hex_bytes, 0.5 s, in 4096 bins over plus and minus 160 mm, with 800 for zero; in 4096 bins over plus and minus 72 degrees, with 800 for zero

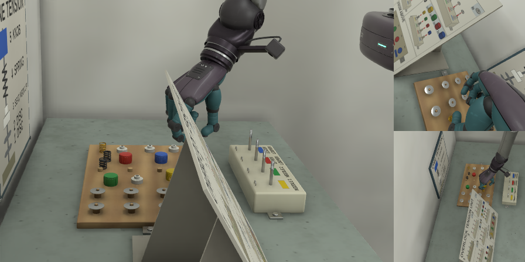R 13 320 942, -2 100 2, -69 1 -72, 21, tips 16 22 106, 17 72 107, 6 44 75, -10 40 66, -21 39 59. Base. Camera 423, 2 30 95, 100 -5 0

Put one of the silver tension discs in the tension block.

8277EFA8280081B776C89800800800800800800800800800800800800800800800800800800
